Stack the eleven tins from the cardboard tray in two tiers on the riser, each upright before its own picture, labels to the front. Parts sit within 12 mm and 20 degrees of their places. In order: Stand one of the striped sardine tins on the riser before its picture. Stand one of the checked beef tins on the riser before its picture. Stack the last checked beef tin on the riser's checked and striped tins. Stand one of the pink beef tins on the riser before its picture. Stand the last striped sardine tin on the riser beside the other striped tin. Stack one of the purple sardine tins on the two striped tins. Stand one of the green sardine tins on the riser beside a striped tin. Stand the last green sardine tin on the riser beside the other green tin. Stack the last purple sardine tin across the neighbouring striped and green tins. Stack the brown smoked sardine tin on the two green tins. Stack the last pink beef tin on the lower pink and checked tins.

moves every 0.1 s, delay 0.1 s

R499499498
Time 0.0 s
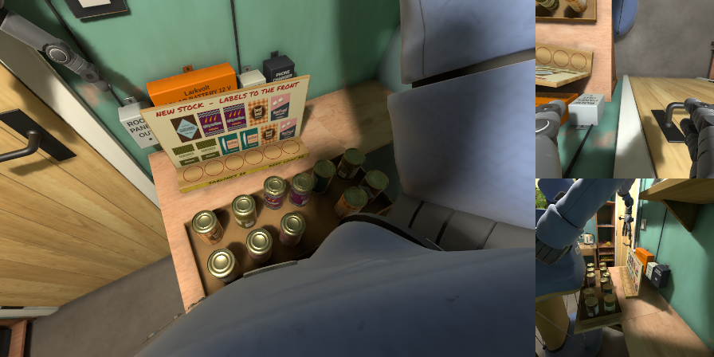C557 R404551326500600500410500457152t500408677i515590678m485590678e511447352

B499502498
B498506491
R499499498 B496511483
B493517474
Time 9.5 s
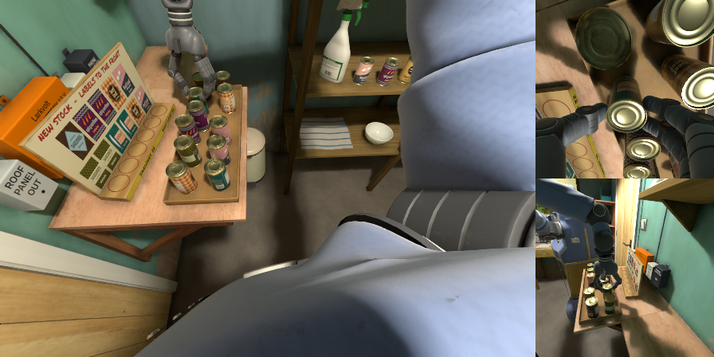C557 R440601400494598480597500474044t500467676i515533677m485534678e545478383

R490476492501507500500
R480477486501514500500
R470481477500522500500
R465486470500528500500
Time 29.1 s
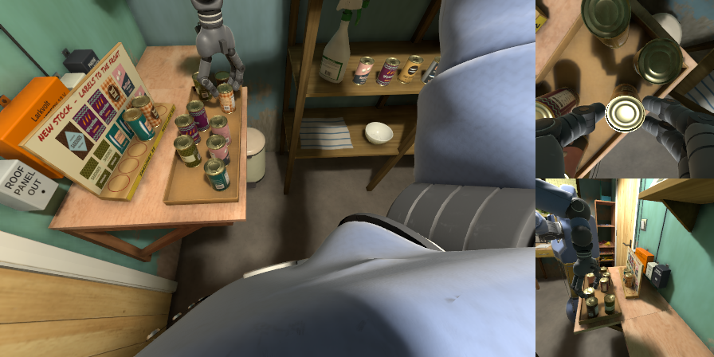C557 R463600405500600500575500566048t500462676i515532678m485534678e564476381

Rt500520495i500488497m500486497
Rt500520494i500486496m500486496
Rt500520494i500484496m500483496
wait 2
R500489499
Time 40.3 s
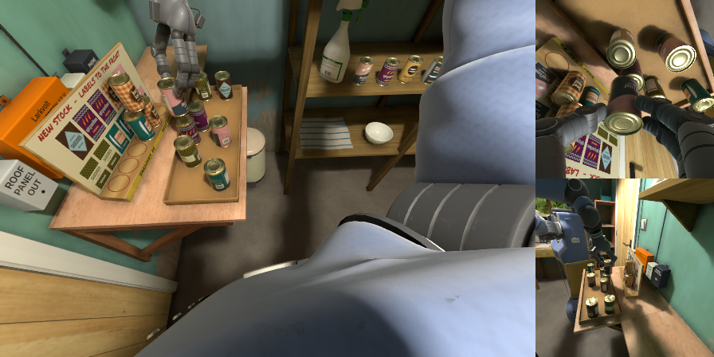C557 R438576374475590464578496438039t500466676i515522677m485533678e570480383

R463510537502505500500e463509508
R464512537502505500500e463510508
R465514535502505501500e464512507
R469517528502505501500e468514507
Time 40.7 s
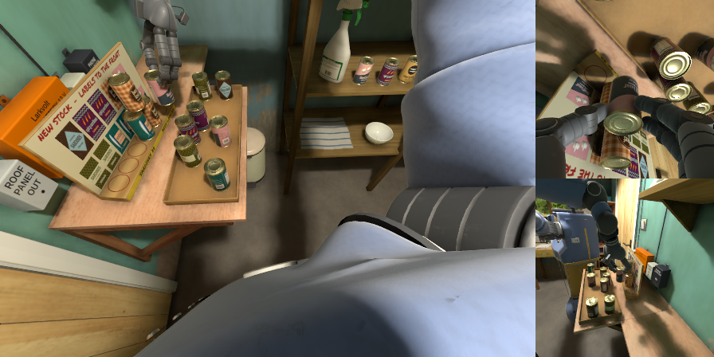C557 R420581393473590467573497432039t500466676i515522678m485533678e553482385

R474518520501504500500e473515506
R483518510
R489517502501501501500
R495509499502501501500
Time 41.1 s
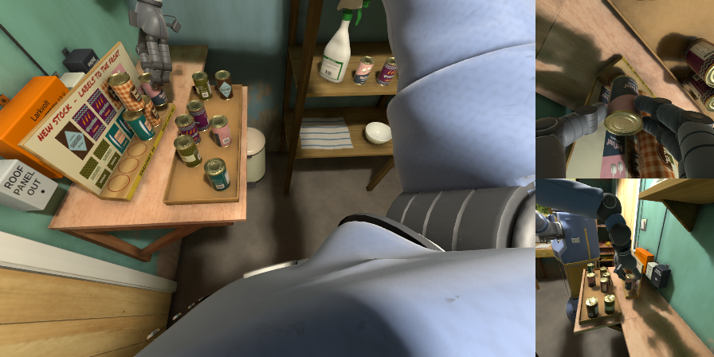C557 R410589401472591468570497429039t500466676i515522678m485533678e540487387

hold
hold
hold
R498504497
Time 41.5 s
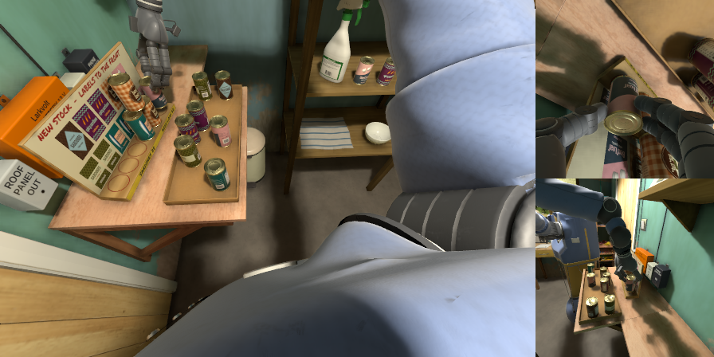C557 R409591401471591470570498429039t500466676i515522678m485533678e540489388

R496508495
R496509495
R498508496
R499506497
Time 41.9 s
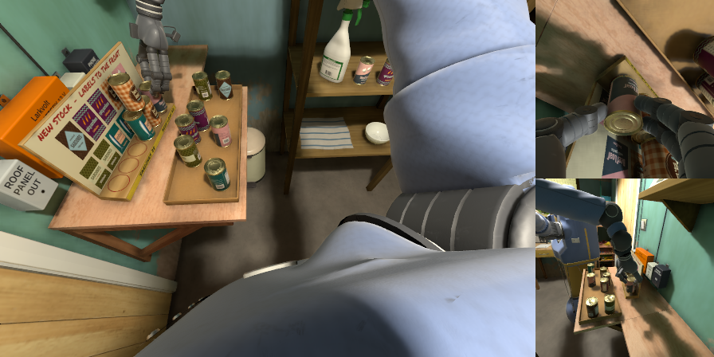C557 R408595399471591470570498428039t500466676i515522678m485533678e539491389

R499504498
hold
R500501499
hold
hold
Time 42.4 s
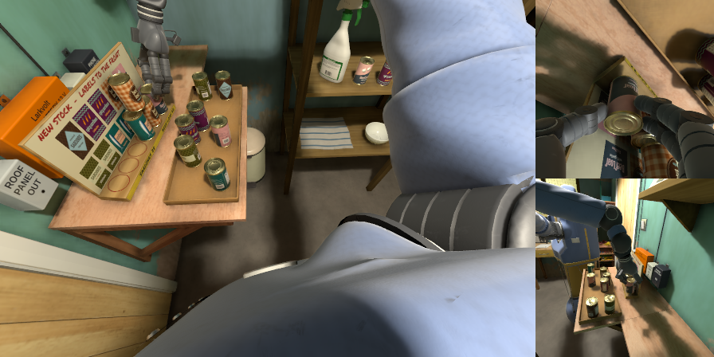C557 R408597399471591470570498428039t500466676i515522678m485533678e539492390

R499502499t500509498i500494498m500491498
Rt500499500i500499500m500499500
Rt500498500i500502500m500501500
Rt500497500i500503500m500502500
Rt500497500i500505500m500503500
Rt500495500i500510500m500505500
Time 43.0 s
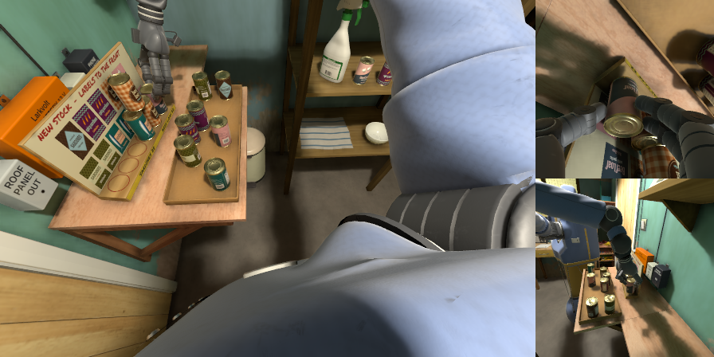C557 R408597399471591470570498428043t500464676i515524677m485536678e538493390

R500498498t500498500i500512500
Rm500501500
Rm500498500
hold
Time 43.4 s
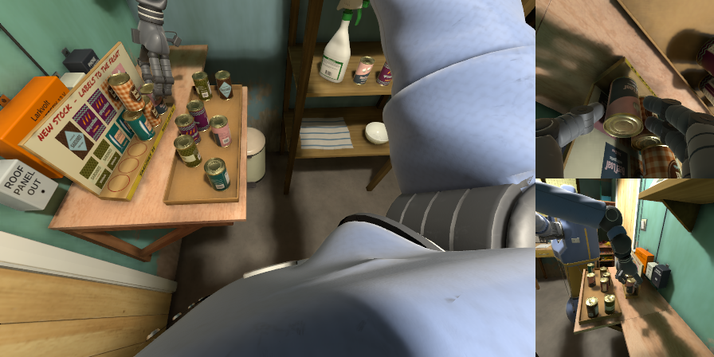C557 R408597399471591470570498428054t500461676i515535678m485540678e539493390

Ri500501500
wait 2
R501489500
R503479501
R509472496500497500500
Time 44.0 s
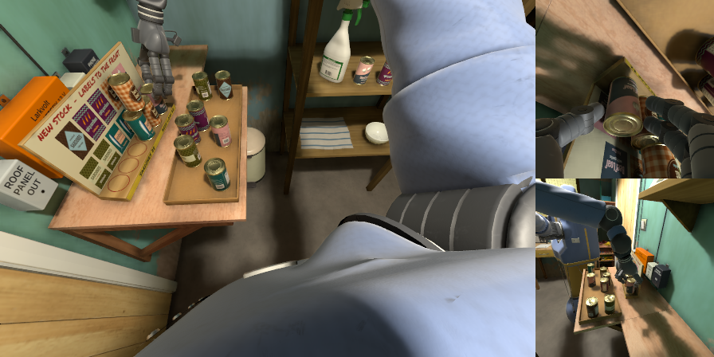C557 R408596399471591470570498428054t500461676i515537678m485538678e539492389

R515471488499493500500
R521479476500489500500e513482492
R526491466500485500500e514484493
R528497462499483500500e514487494
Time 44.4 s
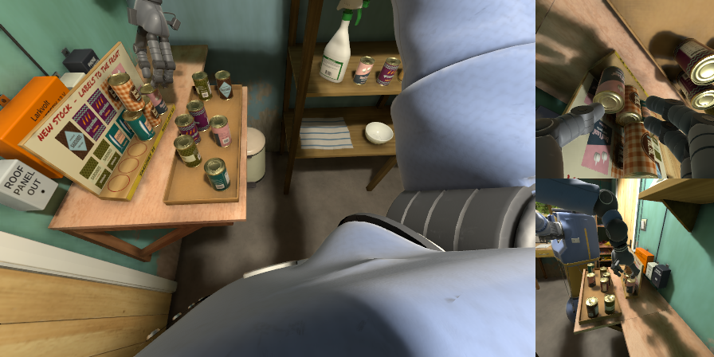C557 R415585394474591467577499436054t500461676i515537678m485538678e545484386

R528500461499483500500
R528501461500482500500
R528502460499482500500
R528501460499482500500
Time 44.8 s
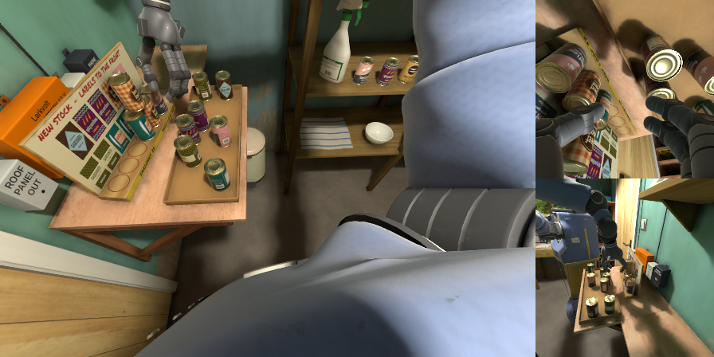C557 R428585378482591462591500458054t500461676i515537678m485538678e552478383

R528502461499482499500
R527502461499483499500e504488493
R527503460499483500500e504487492
R527502459499482500500e504489493
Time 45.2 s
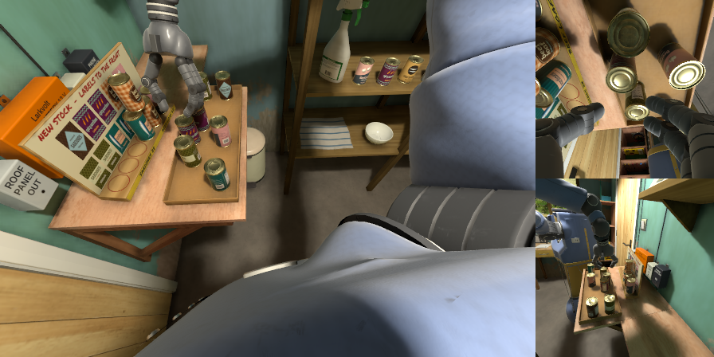C557 R439586363492590458598500480054t500461676i515537678m485538678e556474381

R527502460499482500500e502491493
R527503461499483499500
R527503461500483499500
R525503464500484500500
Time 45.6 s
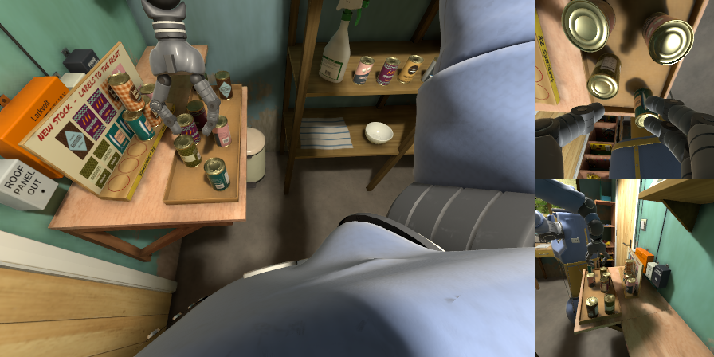C557 R452588346503590457600500507054t500461676i515537678m485538678e558468377

R522504468499486500500e499493496
R516505476499490499500
R510506484499493499500
R505504491
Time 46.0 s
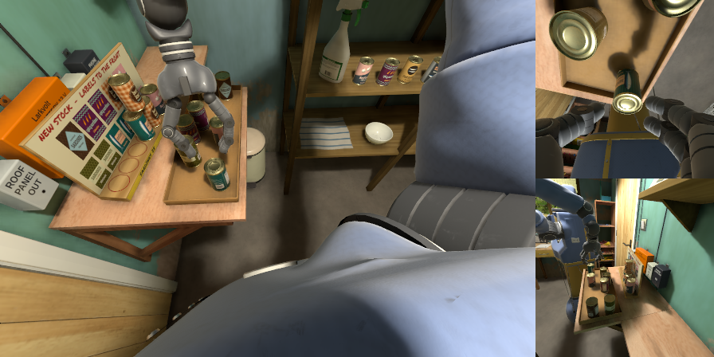C557 R464590331513590459595500530054t500461676i515537678m485538678e557465375

hold
R499499498500500500500
R499499498
hold
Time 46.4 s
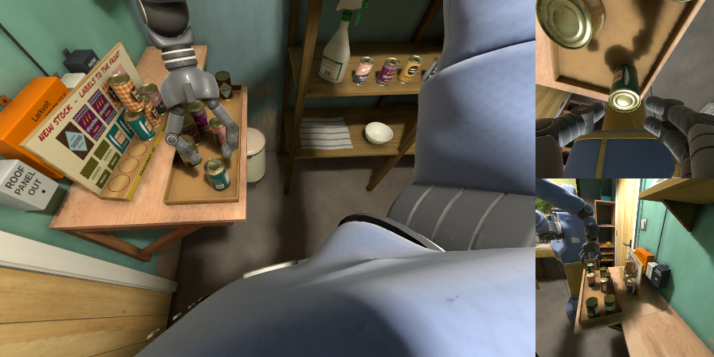C557 R465592329515590458594500533054t500461676i515537678m485538678e557465375

hold
R500506500
R500513500
R500515499
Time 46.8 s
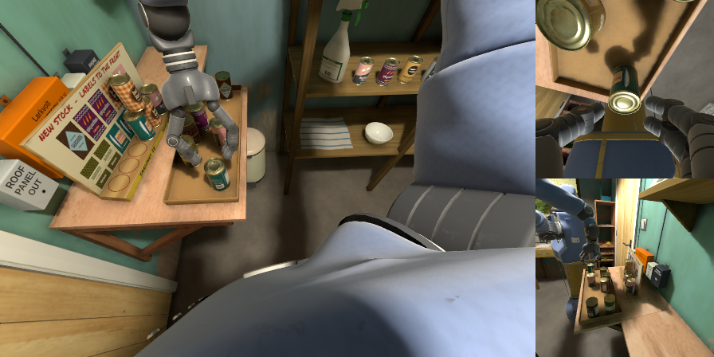C557 R465593329515590458594500533054t500461676i515537678m485538678e556466376

R499514499
R499513499e496506504
R500512498
R500507498
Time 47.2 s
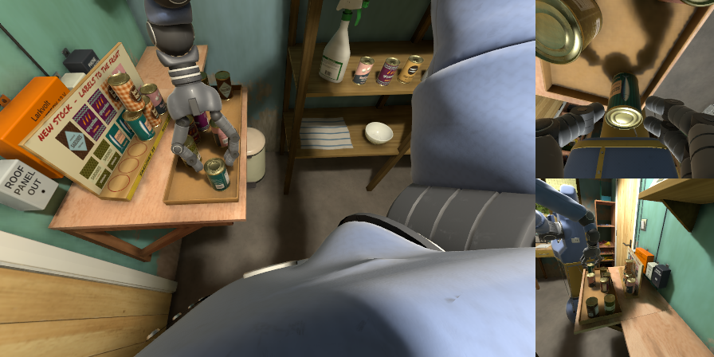C557 R465599329515590458594500533054t500461676i515537678m485538678e554470378

hold
hold
hold
Rt500504500i500496500m500495500
hold
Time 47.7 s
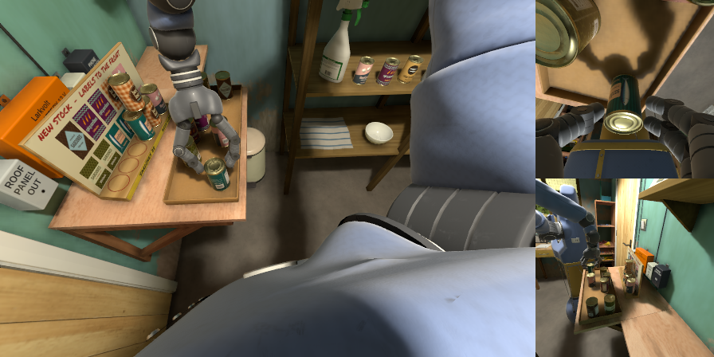C557 R465601329515590458594500533054t500461676i515537678m485537678e553470379

Rt500504500i500496500m500495500
Rt500499501i500496501m500501500
Ri500496501
Rt500499500i500496500
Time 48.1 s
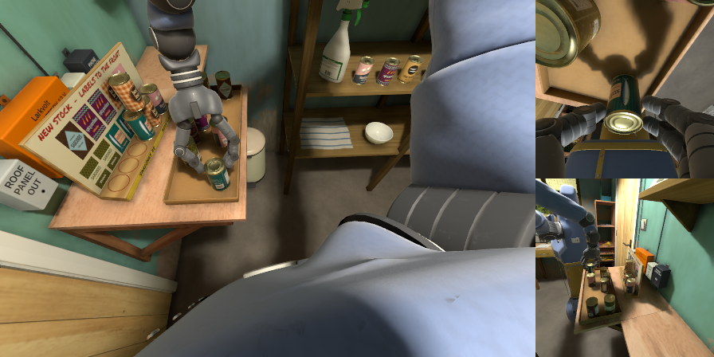C557 R465601329515590458594500533048t500463677i515532678m485535678e553470379

Ri500494500
Ri500494500m500499500
Ri500495500
Ri500494500
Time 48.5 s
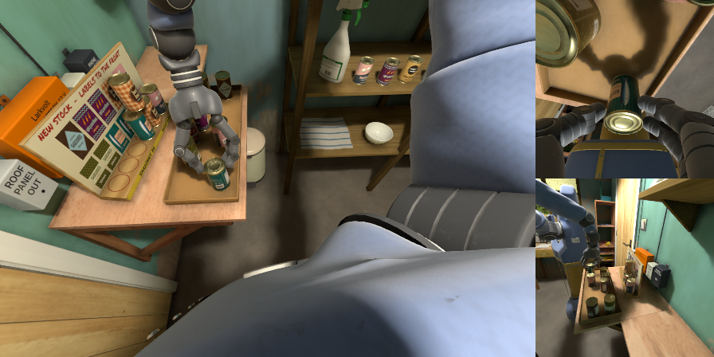C557 R465601329515590458594500533046t500463677i515526678m485536678e553470379

Rt500503499i500497499m500497499
Rt500511497i500493497m500492498
Rt500519495i500488495m500487497
Rt500519495i500487496m500486497
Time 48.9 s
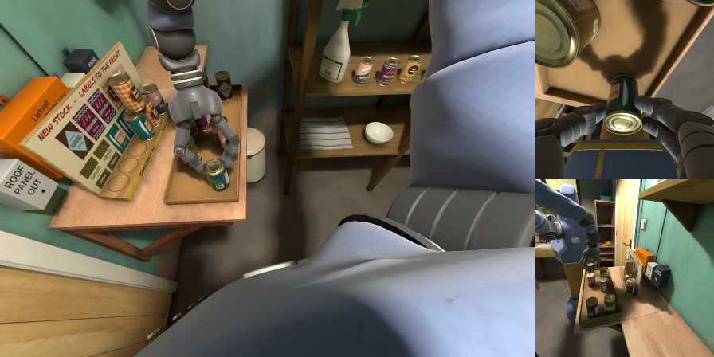C557 R465601329515590458594500533042t500464676i515523678m485534678e553470379

Rt500518495i500487496m500484496
Rt500518495
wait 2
R500489499
R498479499500502500500
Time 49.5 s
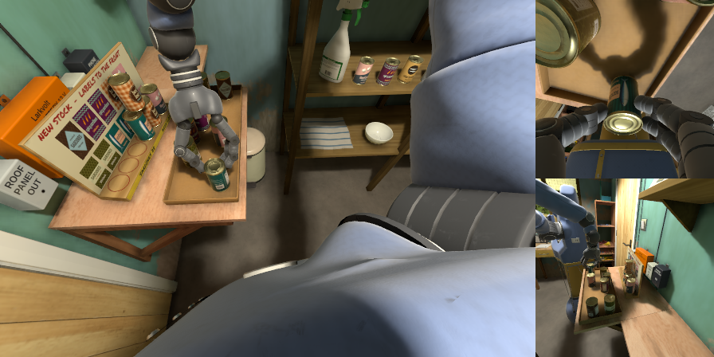C557 R465601329515590458594500533039t500466676i515522677m485533678e553470379

R489474500500512500500
R478475502500524500500e524508504
R470479504499533500500e526517509
R465483505499539499500e526524512
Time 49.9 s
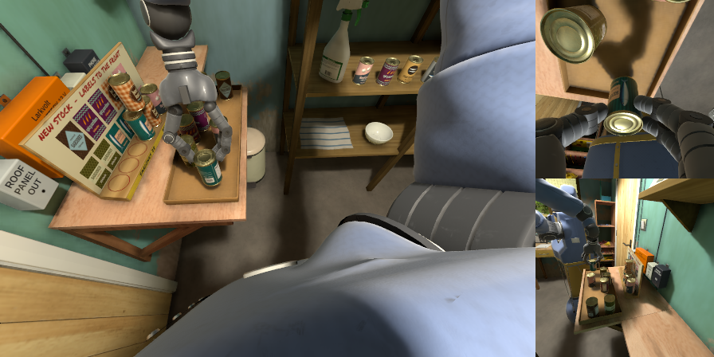C557 R462593329509590457598500520038t500467676i515521677m485533678e560470378

R464485505499542499500e524524511
R464487504499543500500e520520509
R465489505500542501500e513514506
R466491506500542501500e505509504
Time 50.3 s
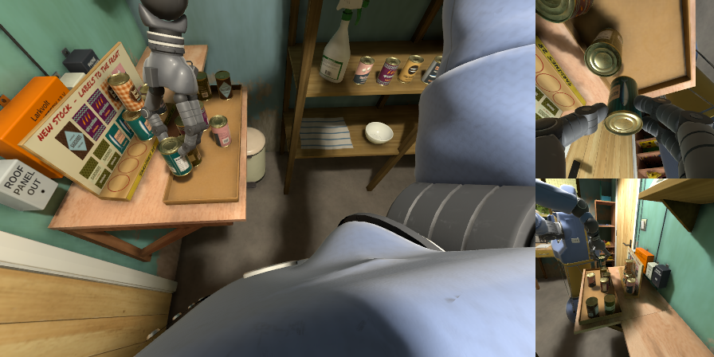C557 R444585332481590460589498454038t500467676i515521677m485533678e569478382

R467493508500543500500e496502502
R467495508500543500500e485496500
R468497508501542500500e474490497
R468498510501543499500e463485494
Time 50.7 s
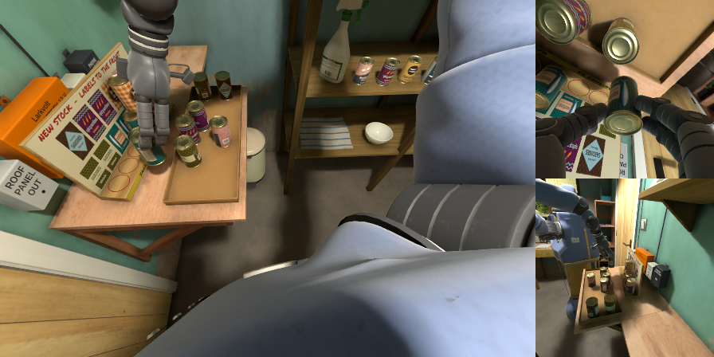C557 R429583336461590479543498410038t500467676i515521677m485533678e565478383

R467501510501543499500e452481490
R467504511501542499500e444480487
R470508512501538499500e442485487
R473512512501532499500e445492489
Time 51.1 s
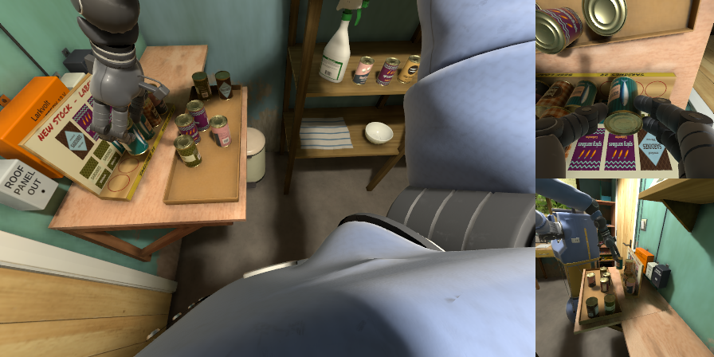C557 R415584342458591507479498402038t500467676i515521677m485533678e544470378

R481515511501521500500e461500494
R490515508501510500500e478506500
R497509503501504500500e490505502
hold
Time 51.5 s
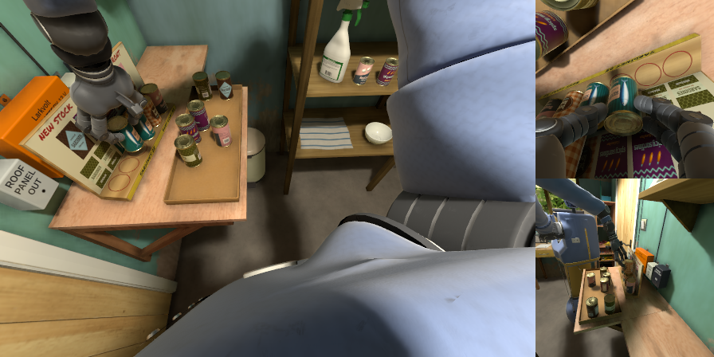C557 R407590348464591520448498415038t500467676i515521677m485533678e527468375

hold
hold
hold
hold
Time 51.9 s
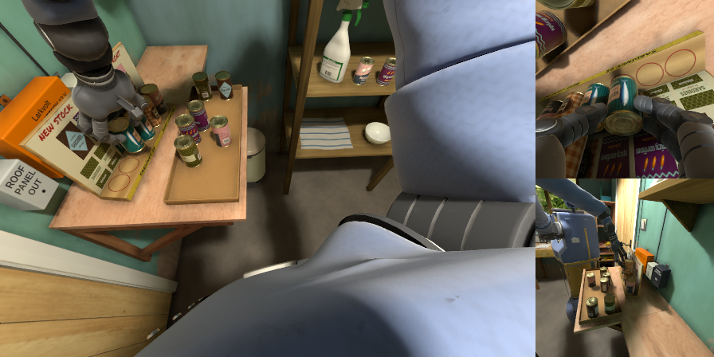C557 R406591348464591521447498415038t500467676i515521677m485533678e526469375

R499504501
R497508502
R497509502
R498508501
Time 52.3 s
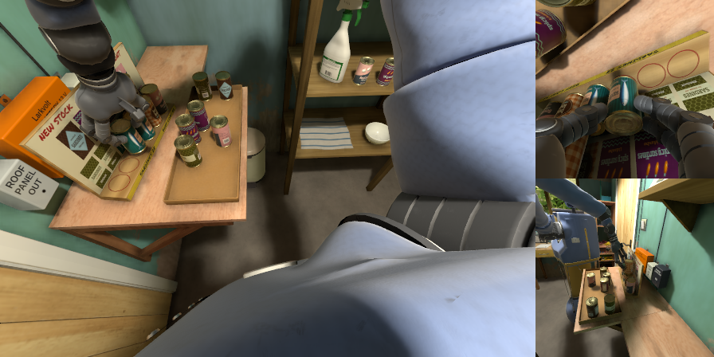C557 R406593349464591521447498415038t500467676i515521677m485533678e524470376

R499506500
R499504499
R499502499
Ri500489496m500483495
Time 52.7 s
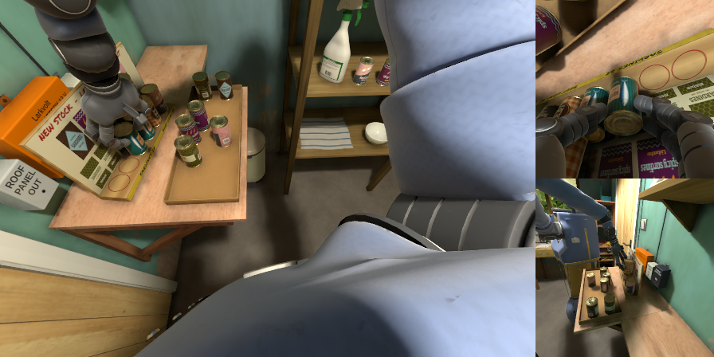C557 R405597349464591521447498415038t500467676i515521677m485533678e523473377

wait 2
R500501498t500509498i500494499m500491498
Rt500501500i500500501m500500501
Rt500499500i500502500m500502500
Rt500497500i500503500m500503500
Rt500496500i500505500m500503500
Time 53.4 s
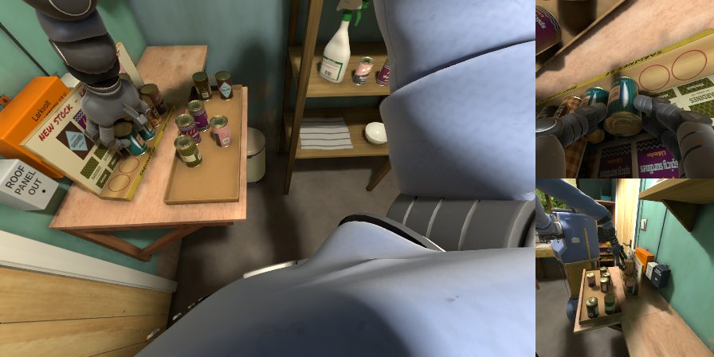C557 R405597349464591521447498415040t500466676i515521678m485535678e523473377

Rt500495500i500510500m500504500
Ri500513500m500502500
Rt500499501m500499500
Rm500499500
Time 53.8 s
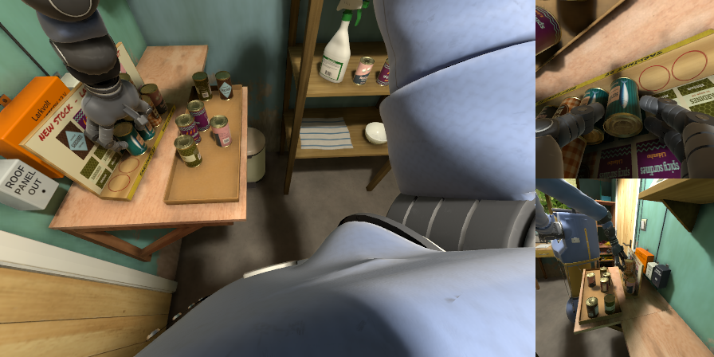C557 R405597349464591521447498415052t500461676i515531678m485539678e523473377

Ri500503500
hold
hold
R501490498
R504480497500499500500e513490496
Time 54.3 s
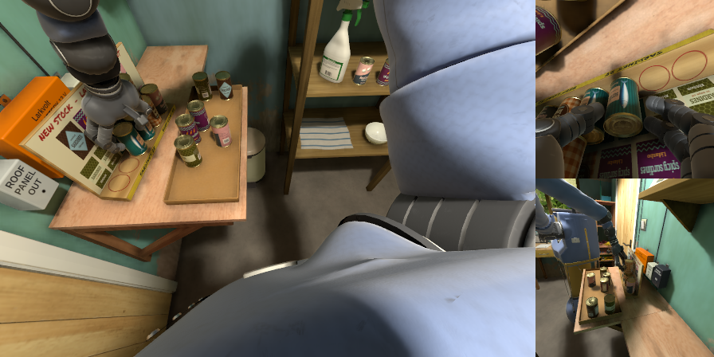C557 R405597349464591521447498415054t500461677i515537678m485538678e523473377

R508472497499495498500e521486495
R511471499498489495500e526489498
R514479504496479490500e526497502
R517491508495469485500e518500503
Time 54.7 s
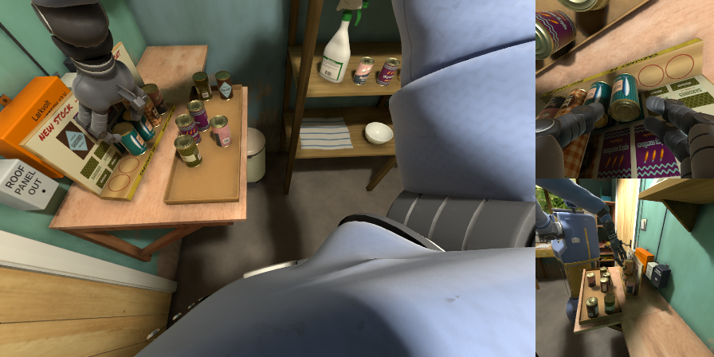C557 R409587349465592517454499411054t500461677i515537678m485538678e531467375

R519497511496465483500e504496498
R518500510498464482500e487489490
R517502508501464482500e474482482
R517502508504464482500e466476475
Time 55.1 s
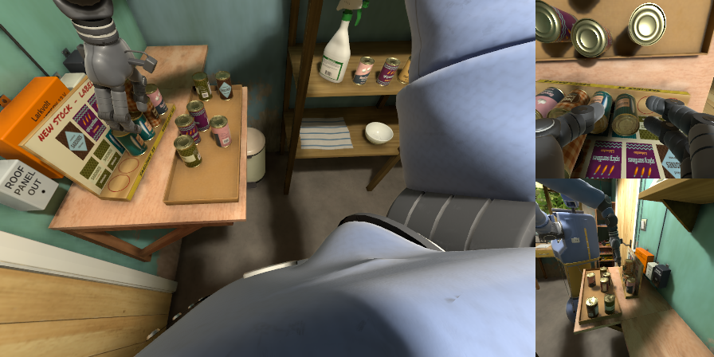C557 R417585353485599499503499400054t500461677i515537678m485538678e533464373

R518503508507464483500e461473469
R519504508509463483500e460473464
R519504508511464485500e463474462
R519504508513464487500
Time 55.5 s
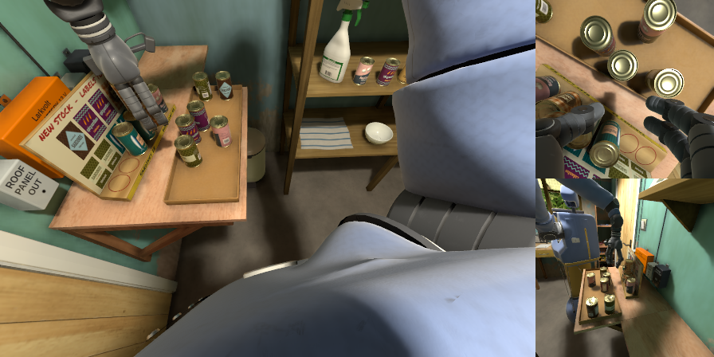C557 R427586358509599506556500417054t500461677i515537678m485538678e519453360

R520505507514465488500
R519506506515468490500
R514508505512475494500e488488480
R509508503508483497500
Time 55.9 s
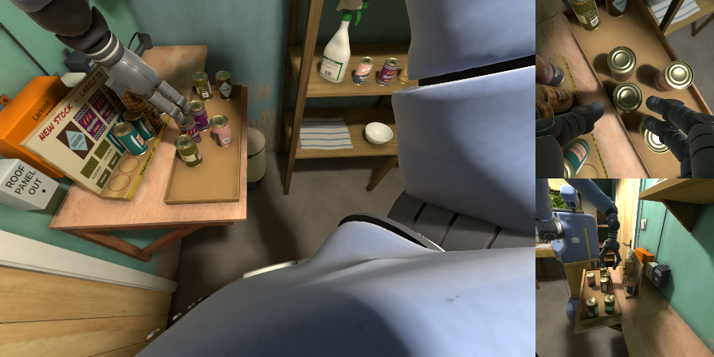C557 R435589362516593533590500457054t500461677i515537678m485538678e510443346

R505504501504492498500
hold
R499499499
hold
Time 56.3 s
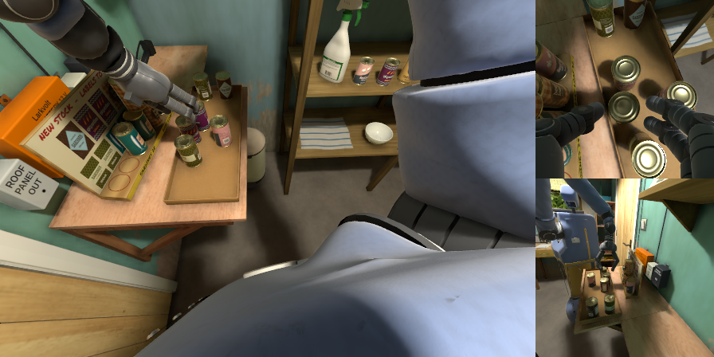C557 R438591364513590542596500471054t500461677i515537678m485538678e508441343

R499500498
R500506498
R500513498
R500516498
